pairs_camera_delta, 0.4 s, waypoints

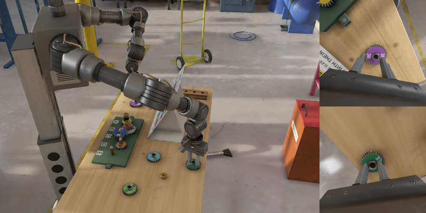R 155 251 1331, 3 82 56, -85 -28 45, 27. L -148 -59 1723, 2 83 56, -51 -48 71, 44. Base. Camera 988, -2 -83 -56

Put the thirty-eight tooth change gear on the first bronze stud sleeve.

R: position x=+0 y=+0 z=+0 grip=-26 | L: position x=+4 y=+2 z=+23 rotation rx=+0.1 ry=-2.2 rz=-1.9 | base forward=+0 left=+0 turn_left=+0.0
